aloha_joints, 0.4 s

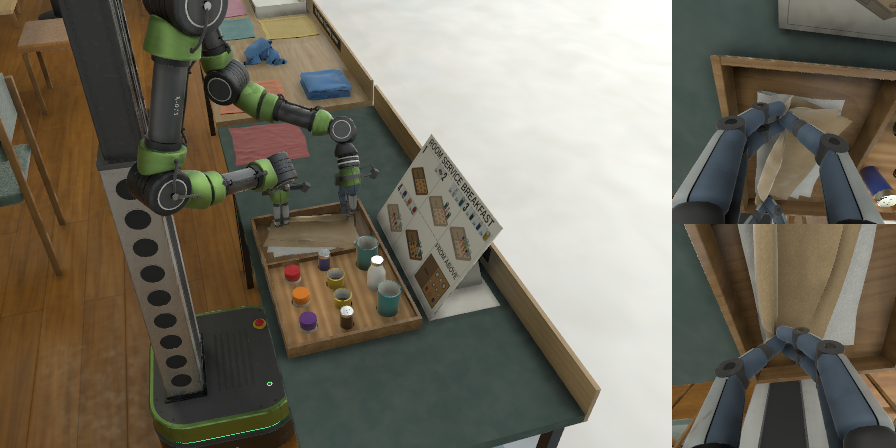R joints -33 -26 102 41 -56 107, 242 -39 57, 0 4 -100, -2 -100 -4, 0, tips 0 -7 146, 12 1 147, -12 4 148. L joints -29 6 73 38 -62 108, 438 -42 58, -1 1 -100, 5 -100 -1, 0, tips 0 4 146, 12 -7 148, -12 -5 147. Torso joints 811. Base. Camera 105 -1379 1135, 17 76 -63, 98 -22 -1
[-0.501, 0.102, 1.280, 0.659, -1.087, 1.892, 0.00, 0.000, 0.004, 0.146, 0.012, -0.007, 0.148, -0.012, -0.005, 0.147, -0.579, -0.459, 1.776, 0.724, -0.984, 1.863, 0.00, 0.000, -0.007, 0.146, 0.012, 0.001, 0.147, -0.012, 0.004, 0.148, 0.811, 0.000, 0.000, 0.000]

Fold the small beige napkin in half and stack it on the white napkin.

[-0.511, 0.099, 1.310, 0.648, -1.102, 1.919, 0.00, 0.000, -0.021, 0.131, 0.012, 0.015, 0.137, -0.012, 0.013, 0.137, -0.566, -0.472, 1.814, 0.709, -1.020, 1.864, 0.00, 0.000, 0.018, 0.131, 0.012, -0.018, 0.136, -0.012, -0.018, 0.136, 0.811, 0.000, 0.000, 0.000]
